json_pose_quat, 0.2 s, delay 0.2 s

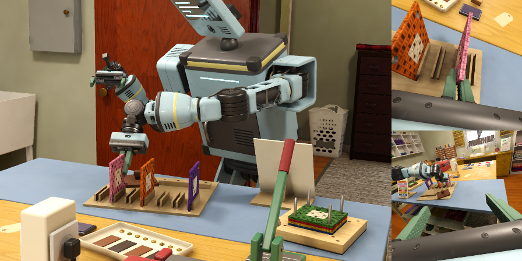R 258 -479 260, 77 62 -17, 63 -78 1, 110. L 678 12 81, 62 30 -72, 42 -91 -2, 6. Base. Camera 1864 1159 548, -79 -58 -20, -60 80 2
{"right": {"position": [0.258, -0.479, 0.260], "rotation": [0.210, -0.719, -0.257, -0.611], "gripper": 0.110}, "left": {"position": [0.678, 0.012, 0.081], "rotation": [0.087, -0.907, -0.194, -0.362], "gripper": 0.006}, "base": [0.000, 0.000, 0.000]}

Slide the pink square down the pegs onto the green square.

{"right": {"position": [0.257, -0.479, 0.261]}, "left": {"position": [0.678, 0.012, 0.164], "rotation": [0.087, -0.907, -0.195, -0.363], "gripper": 0.000}}
